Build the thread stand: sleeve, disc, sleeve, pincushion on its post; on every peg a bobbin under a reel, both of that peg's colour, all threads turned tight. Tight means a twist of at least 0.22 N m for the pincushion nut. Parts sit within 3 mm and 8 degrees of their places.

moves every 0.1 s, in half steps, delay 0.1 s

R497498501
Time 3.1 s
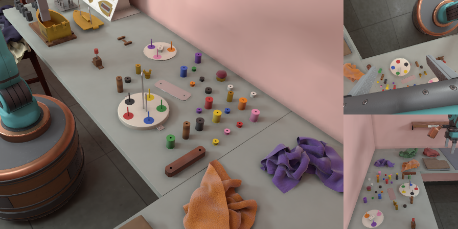C543 R416592448500600500442500581110

B499497500
B498487500
R496498498 B495475500
B493463500
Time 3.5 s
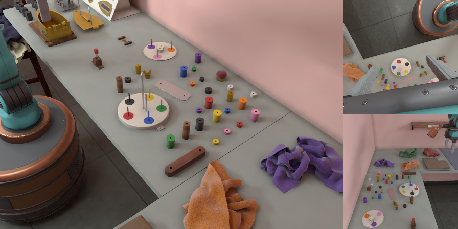C543 R417591446500600500442500581110

B491453500
B490445500
B488440500
B488437500
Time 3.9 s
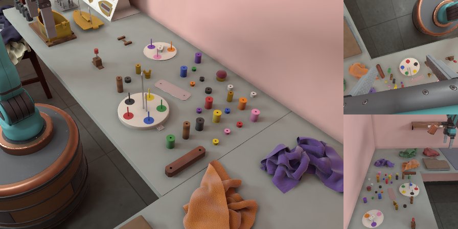C543 R426592426500600500442500581110

B488437500
B488440500
B489446500
B491453500
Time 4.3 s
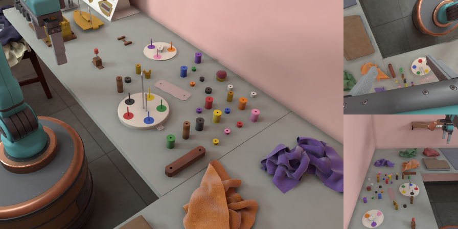C543 R437592401500600500442500581110

B493463500
B495474500
B498487499
hold
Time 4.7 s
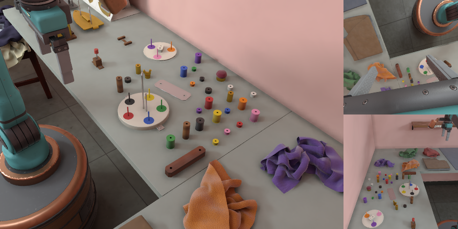C543 R443592387500600500442500581110

hold
hold
hold
hold
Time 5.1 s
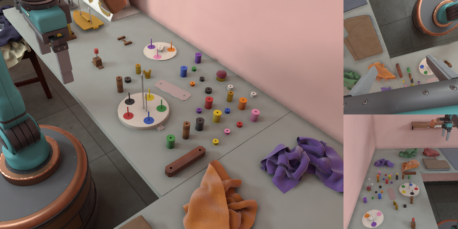C543 R443592387500600500442500582110

hold
R497498501500500500493
R505498507
R517502516500498500472
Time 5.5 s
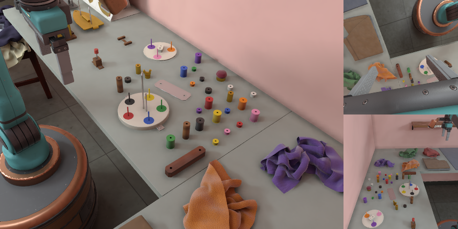C543 R443592387500600500442500582103

R535520532499496502500
R554544547499492502471
R572570561495482504500
R583590569493472505486
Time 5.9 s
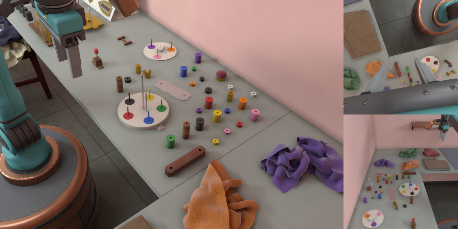C543 R450596392499600500440499580053

R588602574491464509500
R590606574490458511500
R589608572488454510500
R589608572486452509500
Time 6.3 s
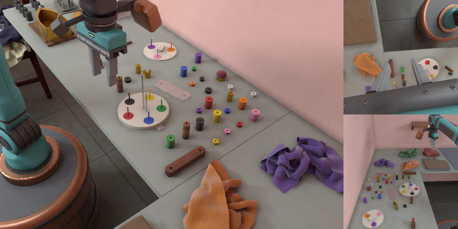C543 R464612404494600494425500567046

R589610572486452509500
R591610573486452509500
R591610571486452506500
R591608571484452505500
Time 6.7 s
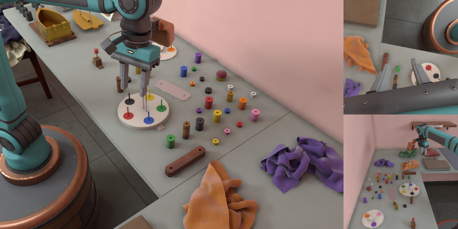C543 R479631415491598483410499544046

R591608571485452503500
R593608572485452503500
R594610570486452501500
R591610571484452501500
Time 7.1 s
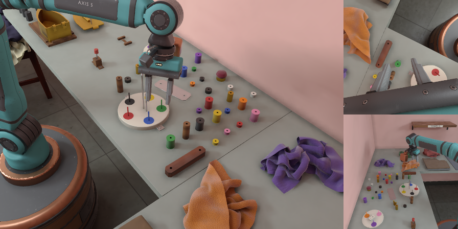C543 R495649426494596473402499519046

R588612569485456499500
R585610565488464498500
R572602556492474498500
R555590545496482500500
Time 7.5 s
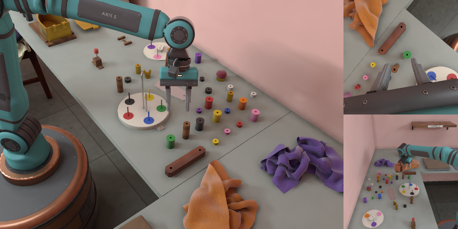C543 R509667437501593464400500496046

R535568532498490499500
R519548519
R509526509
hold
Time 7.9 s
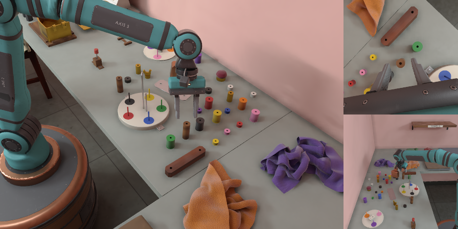C543 R515678442503593463400500490046

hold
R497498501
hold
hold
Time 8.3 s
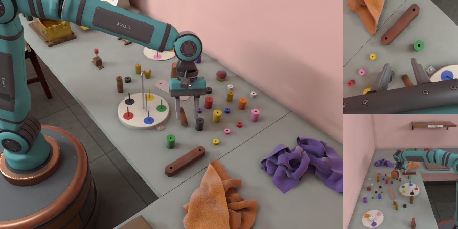C543 R516679442504593463400500490046

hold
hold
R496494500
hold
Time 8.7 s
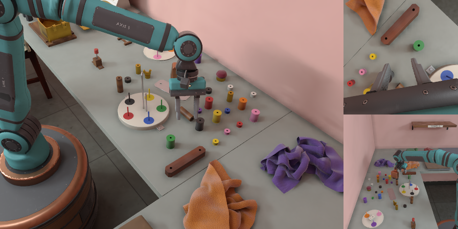C543 R516679442504593463400500490046

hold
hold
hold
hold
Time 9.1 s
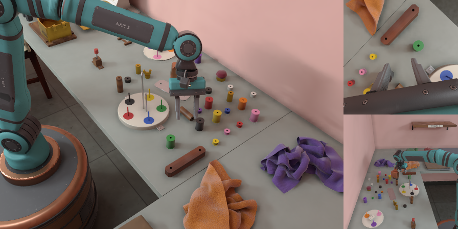C543 R516679442504593463400500490046

hold
R497496514500498500500
R497498532500494500500
R495498565504476500500
R495500595506456501500
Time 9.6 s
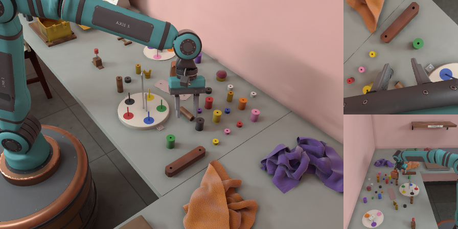C543 R516679445504593463401500488046

R493508621510438503500
R494520630512428504500
R495540613513432505500
R495556586511442506500
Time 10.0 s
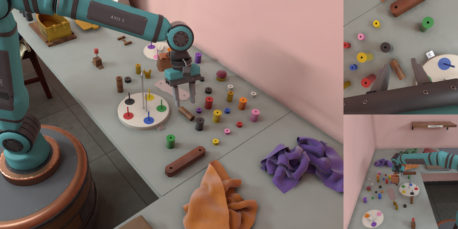C543 R515681463513595471410499457046

R495556552507462504500
R497546528504478502500
R498526512
hold
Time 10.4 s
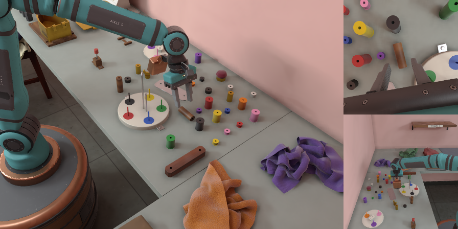C543 R515690472517596477421499438046

hold
hold
hold
R496508498
R496520498
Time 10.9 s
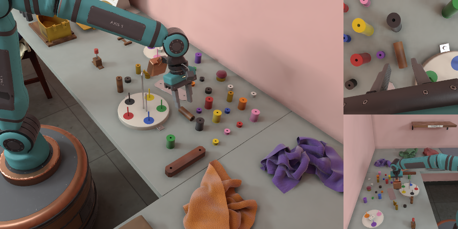C543 R515691472517596478422500438046

R496534498
R496542498
R497538501
R497530501
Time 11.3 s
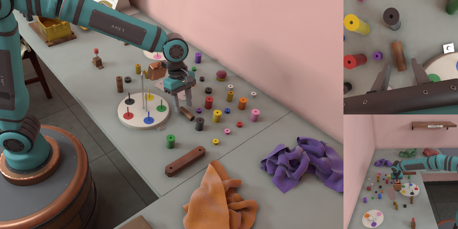C543 R515696472517596478422500438046

hold
R497508501500500500460
R498502499500500500460
R498500499500500500464
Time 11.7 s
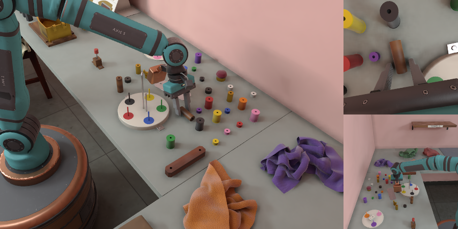C543 R515700472517596478422500438025

hold
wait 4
R497486501
R497468501502500501500
R496434498504502502500
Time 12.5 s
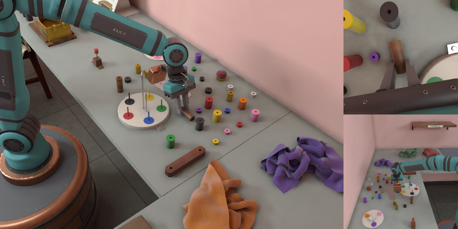C543 R515699472517596478422500438021

R495408497507508504500
R491396495520522513500
R488398493536538521500
R488406493549550528500
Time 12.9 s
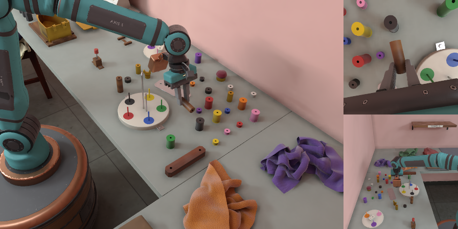C543 R514686471512598483418500443021

R488414493556554527500
R489418494562558524500
R491420495564558520500
R495422493565558514500
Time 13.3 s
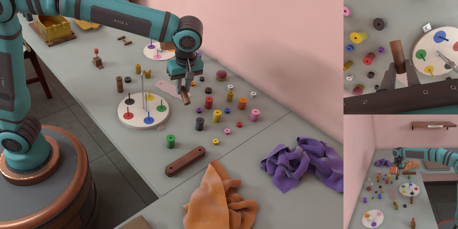C543 R513672470497599513404501471021

R497432489563556509500
R499466488562554503500
R501502489560552498500
R504534493562554494500
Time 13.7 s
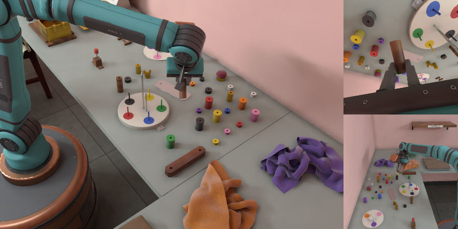C543 R512664469501588547400500502021

R506550497563556488500
R509558500563558484500
R511560501561560478500
R511568501553554476500
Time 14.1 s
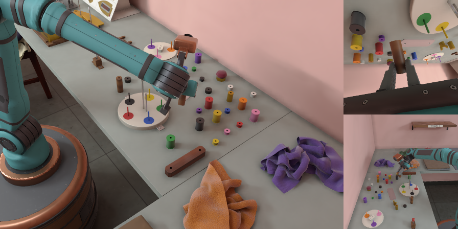C543 R514672468524566571405500532021

R508572497544548476500
R505564498530534482500
R502550496
R498534499
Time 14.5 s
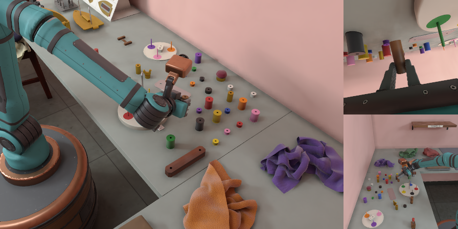C543 R516683468549544575416500554021

R497526501503502499500
R497518501
R497512501
R497508501
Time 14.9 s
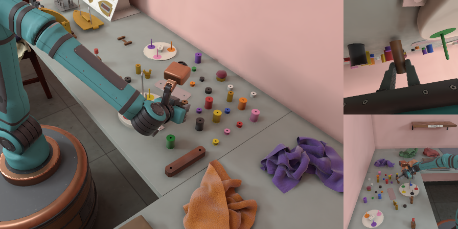C543 R516687468551542575417500556021

hold
hold
hold
R497498501500500500510
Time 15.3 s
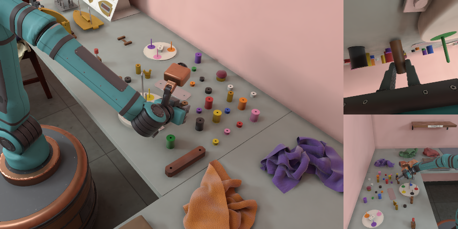C543 R516688468551542575417500556021

R497498501500500500507
R498498499500500500514
R498496499
R498494499
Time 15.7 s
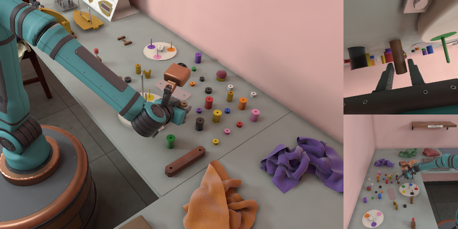C543 R516688468551542575417500556043

R496488498
R495480497
R490462493
R489446487
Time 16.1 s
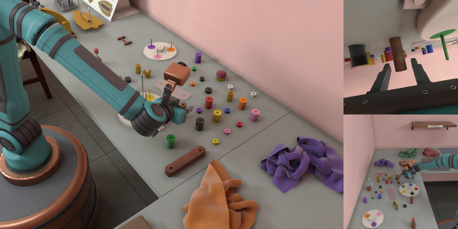C543 R515687468551542575417500556046

R488434485
R488434485
R489446487
R491460491
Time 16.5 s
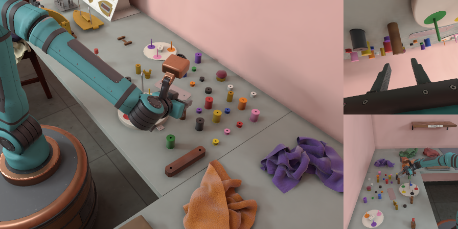C543 R514677465551542575417500556046

R494476494
hold
hold
hold
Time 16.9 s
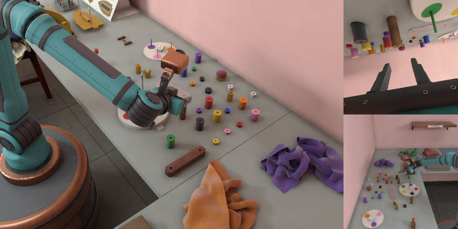C543 R513674464551542575417500556046

hold
R500484504497502501500
R503468506494504503500
R507448508478512516500
R510434507463522528500
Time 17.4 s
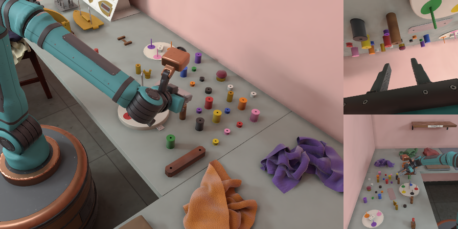C543 R514672465551545574418500557046

R511426506449530541500
R509424505443534549500
R508424502442538555500
R509430500443538556500
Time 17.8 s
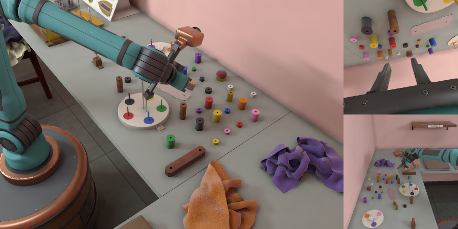C543 R515661466546573551427498569046

R508454502449538554500
R505488503453536554500
R502528501456536558500
R494556499457536563500
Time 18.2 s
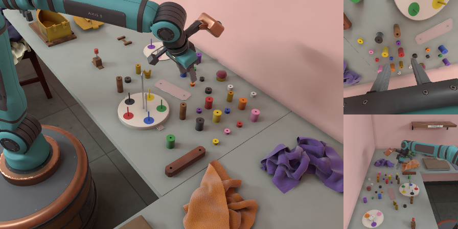C543 R517655467526595519443499582046

R487572495461538570500
R482576495463538573500
R480580494469536572500
R481582497474530563500
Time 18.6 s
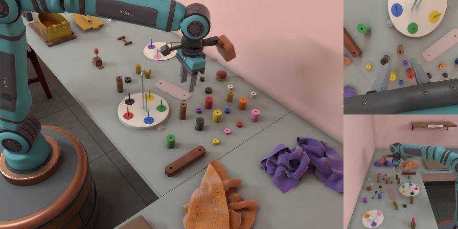C543 R515667466490599496462499592046

R486570497483520545500
R489554499490512527500
R493530501
hold
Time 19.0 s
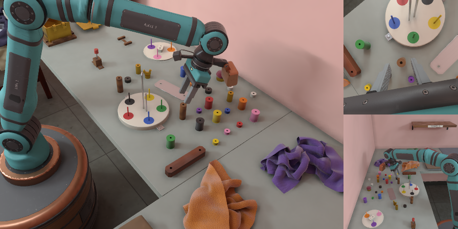C543 R514678466465593490472501596046

hold
hold
hold
hold
R499508497
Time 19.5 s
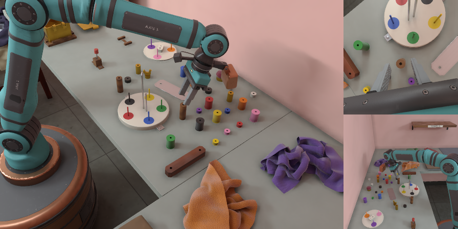C543 R514679466464593490473500596046

R499518497
R499532497
R498540499
R498536499
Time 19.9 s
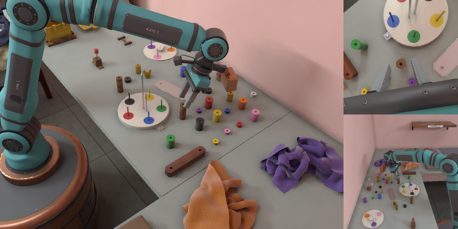C543 R514683466464593490473500596046

R498528499
R498516499
R497506501500500500460
R497500501500500500460
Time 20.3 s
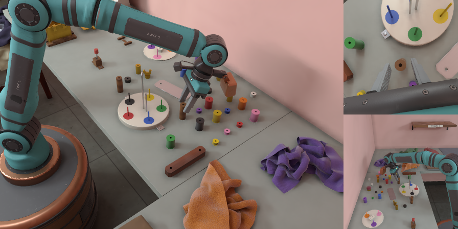C543 R514688465464593490473500596046

R497500501500500500460
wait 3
R497498501
R497486501
R493472501500502500500
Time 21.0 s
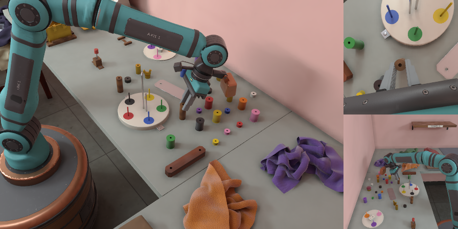C543 R514688466464593489473500596021

R480444503500508500500
R463418505500518500500
R444394511501538498500
R429380515500556500500
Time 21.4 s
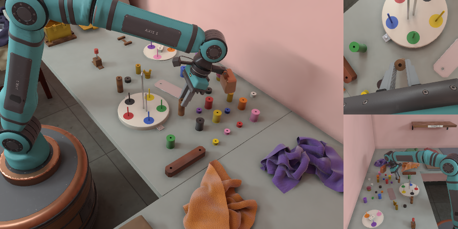C543 R512681466463593491477500597021

R418370518500568500500
R414368518500574500500
R410368520502576501500
R408372519502576501500
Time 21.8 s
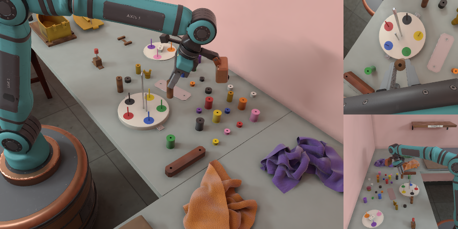C543 R500662468463593503510500599021

R411382519502570501500
R415398516500560500500
R425428514500544500500
R435460511499528502500
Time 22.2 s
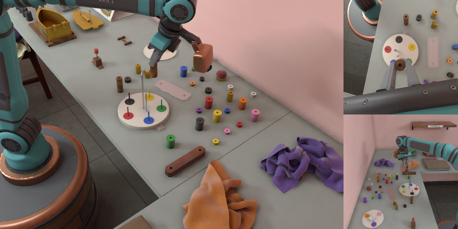C543 R486643471468593518548500588021

R455490508
R473508504500506500500
R487512502
hold
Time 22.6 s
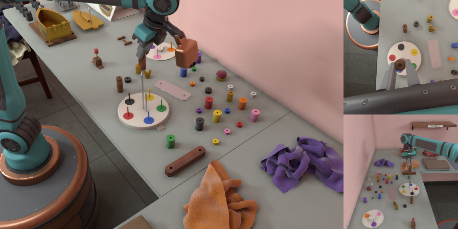C543 R478639473470593522559500581021

hold
R497498501500500500500
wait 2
R496498498
R496500498
R496504498
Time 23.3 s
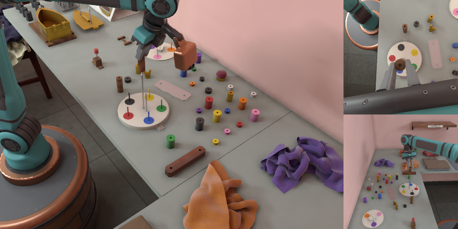C543 R478640473470593522559500581021

R498508499
R498510499
R498514499
R497524501
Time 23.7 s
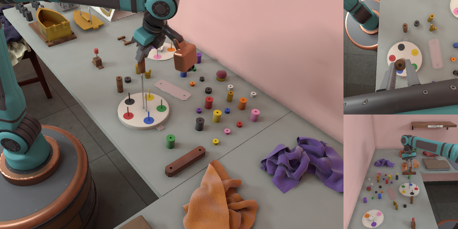C543 R478642472470593522559500581021

R497540501
R497560501
R497578501
R497592501
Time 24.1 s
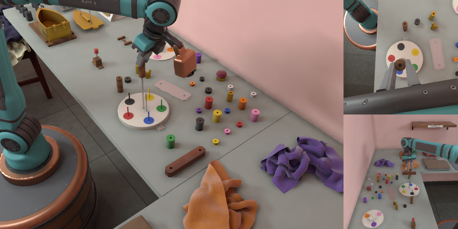C543 R478647472470593522559500581021

R497598501
R496598500
R496598498
R498592499
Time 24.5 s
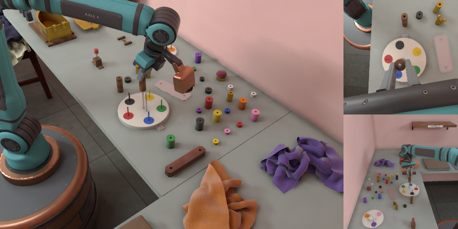C543 R478663472469593522559500581021

R498584499
R497570501
R497556501
R497540501
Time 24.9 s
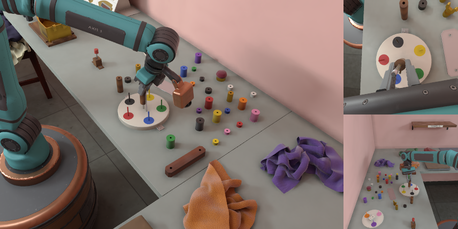C543 R478677472469593522559500581021

R497526501
R497514501
hold
hold
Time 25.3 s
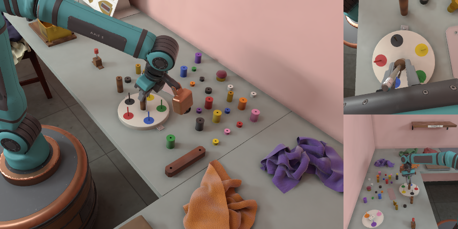C543 R478683472470593522559500581021

hold
R497498501500500500525
R497496501
hold
R497494501
